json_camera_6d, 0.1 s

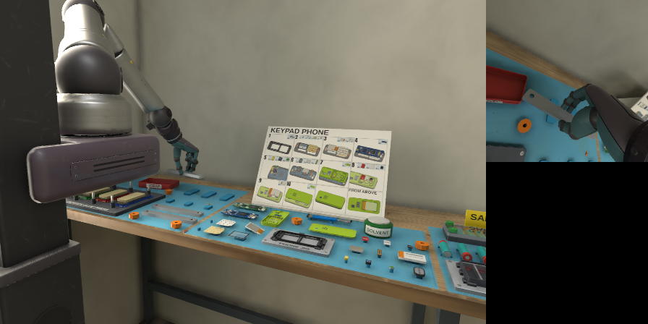R -219 33 1172, -2 99 17, 66 -12 74, 19, tips 15 30 124, 24 63 125, 7 64 125, -10 42 56, -22 42 51. Base. Camera 1130, 2 -99 -17
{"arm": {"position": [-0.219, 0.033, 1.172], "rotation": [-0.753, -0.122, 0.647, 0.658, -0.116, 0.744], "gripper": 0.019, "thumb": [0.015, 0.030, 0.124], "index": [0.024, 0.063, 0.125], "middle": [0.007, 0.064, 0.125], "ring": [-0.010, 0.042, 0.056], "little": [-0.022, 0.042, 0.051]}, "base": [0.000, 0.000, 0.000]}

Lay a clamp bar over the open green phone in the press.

{"arm": {"position": [-0.256, 0.032, 1.169], "rotation": [-0.881, -0.100, 0.462, 0.472, -0.138, 0.871], "gripper": 0.004, "thumb": [0.017, 0.049, 0.118], "index": [0.022, 0.053, 0.122], "middle": [0.006, 0.056, 0.122], "ring": [-0.010, 0.043, 0.056], "little": [-0.021, 0.042, 0.051]}, "base": [0.000, 0.000, 0.000]}
